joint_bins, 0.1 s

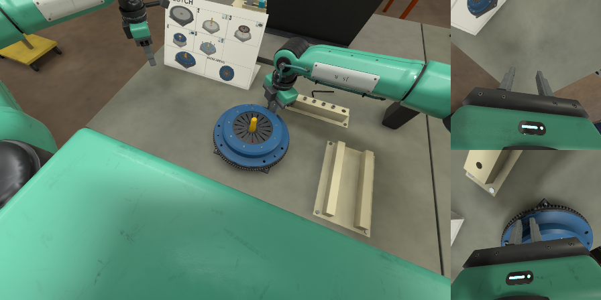R joints 88 10 -101 85 -91 78 -66, 582 48 887, -1 1 -100, -63 -78 0, 17. L joints 97 73 -97 97 92 -90 -23, 552 495 989, -1 -1 -100, -73 -68 1, 46. Torso joints 630. Base. Camera 115 28 1402, 43 19 -88, 40 -92 0

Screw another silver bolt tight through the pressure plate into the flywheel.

129 128 129 128 129 129 128 40 128 128 128 128 128 128 128 106 128 128 128 128
